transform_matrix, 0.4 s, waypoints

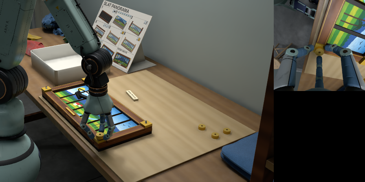R 191 -217 868, 1 0 -100, 98 -20 1, 35, tips 0 -26 147, 22 13 146, -22 13 147. Base. Camera -339 -1215 1561, 51 75 -43, 83 -55 2
matrix: 0.200 0.980 0.009 0.191 0.980 -0.200 -0.004 -0.217 -0.002 0.009 -1.000 0.868; gripper: 0.035; thumb: 0.000 -0.026 0.147; index: 0.022 0.013 0.146; middle: -0.022 0.013 0.147
base: 0.000 0.000 0.000

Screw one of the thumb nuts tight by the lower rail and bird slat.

matrix: -0.699 0.715 0.011 0.191 0.715 0.699 -0.004 -0.217 -0.010 0.005 -1.000 0.868; gripper: 0.036; thumb: 0.000 -0.027 0.146; middle: -0.023 0.013 0.146
